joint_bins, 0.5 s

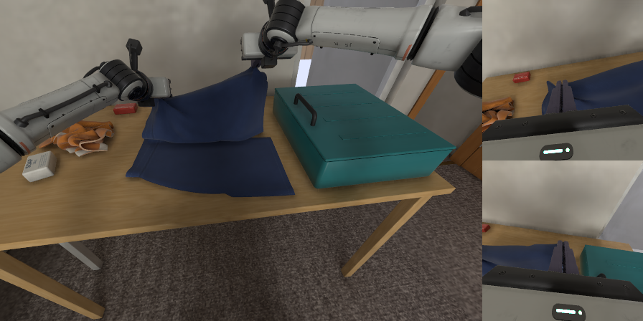R joints 112 31 -109 73 -122 50 -115, 779 -229 1006, 87 -7 -48, -9 -100 -1, 4. L joints 89 12 -84 51 45 -43 47, 828 79 916, 87 -14 -48, -15 -99 1, 3. Torso joints 202. Base. Head -14 41. Camera 152 -21 1179, 73 -19 -66, -25 -97 0

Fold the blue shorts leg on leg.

128 127 128 126 129 127 126 2 128 127 128 126 129 128 127 0 128 128 128 128 128 128
